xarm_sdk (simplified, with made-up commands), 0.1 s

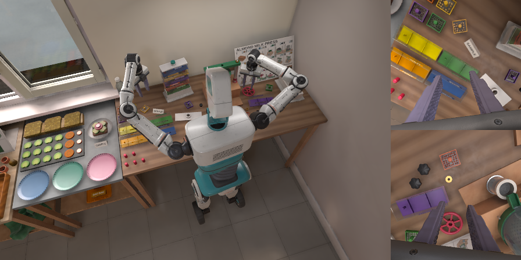R 397 -378 205, 0 0 -100, 65 76 0, 42. L 538 293 308, 0 0 -100, 56 -83 0, 53. Base. Camera -533 294 1391, 52 -15 -84, -36 -93 -5
right.set_servo_cartesian([397.4, -378.0, 205.4, 179.9, 0.2, 139.2])
right.set_gripper_position(277)
left.set_servo_cartesian([538.3, 293.0, 307.9, -179.9, -0.1, 34.2])
left.set_gripper_position(350)
base.move(0.0, 0.0, 0.0)

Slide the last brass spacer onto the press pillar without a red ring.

right.set_servo_cartesian([378.6, -378.9, 156.2, 180.2, -0.1, 145.7])
left.set_servo_cartesian([538.4, 293.1, 307.8, -179.9, -0.2, 34.2])
base.move(-0.1, 0.0, 0.0)
